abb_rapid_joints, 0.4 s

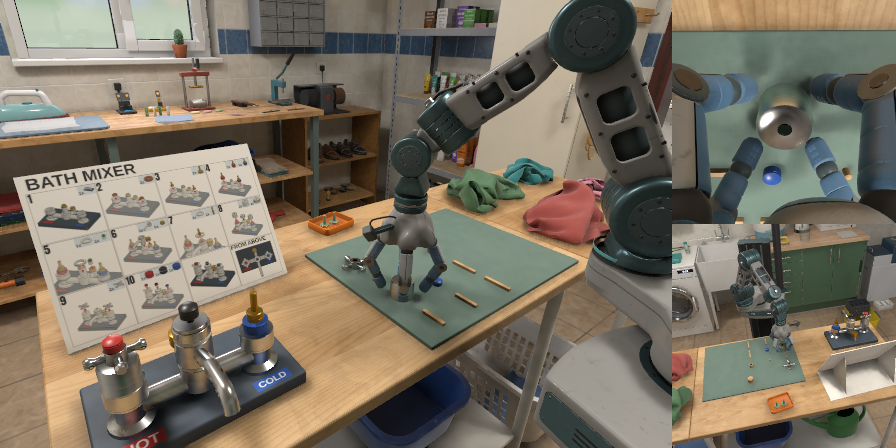R joints 16 -59 22 116 0 42 74, 477 192 40, 0 0 -100, 85 -53 0, 64, tips 0 -42 157, 42 0 157, 0 42 157, -42 0 157. Torso joints 571. Base. Camera -105 592 478, 84 -36 -41, -39 -92 2
MoveAbsJ [15.9,-58.7,22.4,116.0,0.1,41.6,74.4], vmax, fine, tool0;
g_MoveTo 64.3;
Set_thumb [0.0,-41.8,157.0];
Set_index [41.6,0.0,157.3];
Set_middle [0.0,41.5,157.4];
Set_ring [-41.6,0.0,157.3];
Set_torso [571.4];
Set_base [0.0,0.0,0.0];

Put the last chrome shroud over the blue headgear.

MoveAbsJ [16.0,-58.7,22.5,116.1,0.1,41.2,74.4], vmax, fine, tool0;
g_MoveTo 59.5;
Set_thumb [0.0,-37.8,157.0];
Set_index [36.6,0.0,157.3];
Set_middle [0.0,36.5,157.4];
Set_ring [-36.6,0.0,157.3];
